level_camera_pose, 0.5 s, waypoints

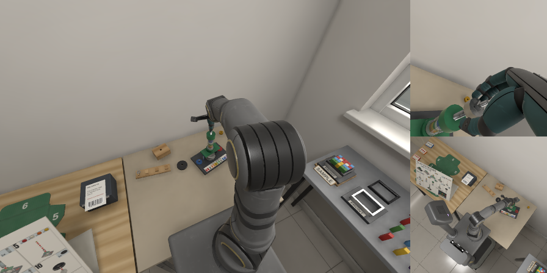R 25 512 529, -3 100 2, 4 -2 100, 33, tips 13 16 104, 18 62 105, 3 62 105. Base. Camera 749, 0 74 67, 100 0 0
R506628382497600502504498600033t500500500i500500500m500500500 B500500500

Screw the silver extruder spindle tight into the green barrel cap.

R507628382496600501436497577033t501499500
